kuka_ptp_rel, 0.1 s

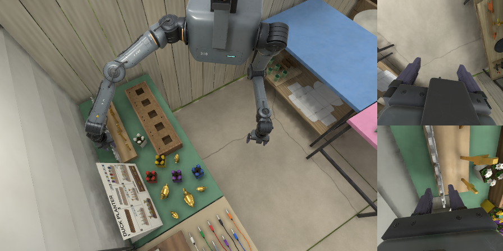R joints 78 46 -125 41 -53 25 56, 520 -583 937, 0 0 -100, -65 76 0, 40. L joints -21 -4 13 108 -8 -86 -5, 300 299 838, 0 0 -100, 0 -100 0, 94. Torso joints 585. Base. Camera 891 49 2117, -44 -14 -89, -19 98 -6

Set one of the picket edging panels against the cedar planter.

R: PTP_REL {A1 -2.32, A2 -2.41, A3 -0.57, A4 -4.29, A5 1.25, A6 2.16, A7 0.07}
L: PTP_REL {A1 -0.05, A2 0.00, A3 -0.14, A4 0.00, A5 0.04, A6 0.03, A7 0.09}
